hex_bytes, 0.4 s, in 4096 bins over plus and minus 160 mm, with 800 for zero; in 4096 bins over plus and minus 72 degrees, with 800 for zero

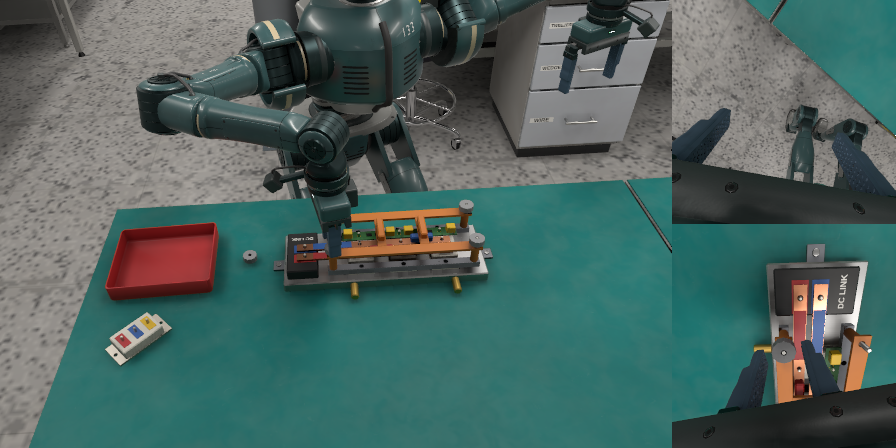R -37 679 713, 1 100 0, -24 0 97, 37. L 479 583 1060, -1 100 0, -88 -1 -47, 110. Base. Camera 780, -3 67 74, 100 4 0

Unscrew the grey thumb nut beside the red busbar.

7FF7FF875800800800A8F800800800800800800000800800800
